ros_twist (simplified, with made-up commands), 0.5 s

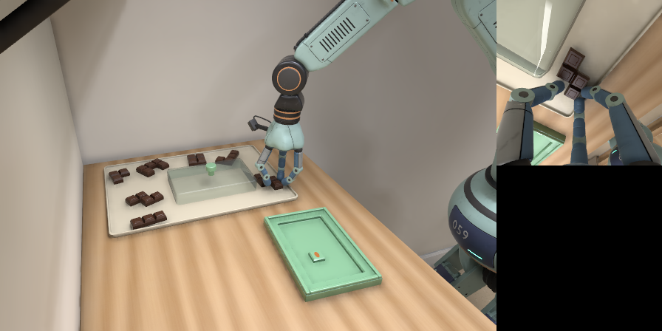R 467 -180 26, 3 1 -100, -98 -19 -4, 22, tips 0 -34 147, 10 6 147, -10 6 147. Base. Camera 727 559 484, -21 -85 -48, -97 23 2

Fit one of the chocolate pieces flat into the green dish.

twist: {linear: {x: 0.005, y: 0.001, z: -0.012}, angular: {x: 0.00, y: 0.00, z: -0.05}}
gripper: {position: 0.023}
thumb: {thumb_x: 0.000, thumb_y: 0.000, thumb_z: 0.000}
index: {index_x: 0.000, index_y: 0.000, index_z: 0.000}
middle: {middle_x: 0.000, middle_y: 0.000, middle_z: 0.000}
cmd_vel: {linear: {x: 0.000, y: 0.000}, angular: {z: 0.000}}
